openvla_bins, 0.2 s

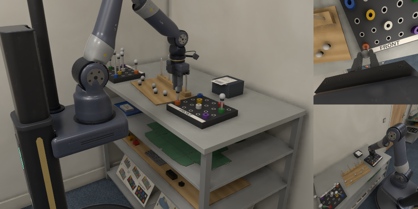R 93 -74 1315, 3 92 40, 54 33 -78, 23. Base. Camera 556, -2 -92 -39

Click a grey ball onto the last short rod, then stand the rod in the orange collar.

128 128 127 128 128 128 81 128 128 128
